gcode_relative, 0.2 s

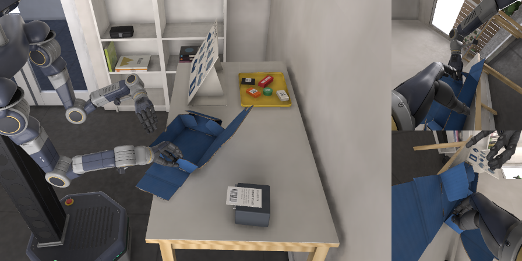R 571 -181 852, 73 -13 -67, 19 98 2, 0, tips 16 43 123, 21 55 126, 3 52 125, -13 50 121, -28 51 110. L 476 -10 891, 37 -54 -76, 4 82 -57, 96, tips 15 12 123, 21 -104 125, 4 -106 125, -13 -107 122, -28 -103 103. Base. Camera 600 -1073 1768, 4 76 -65, 99 -10 -5

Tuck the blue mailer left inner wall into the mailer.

T1 G91 G1 X-7.2 Y4.6 Z-6.8 A-0.7 B-6.1 C1.2 S0.0
T2 G91 G1 X0.0 Y0.0 Z0.0 A0.0 B0.0 C0.0 S95.7
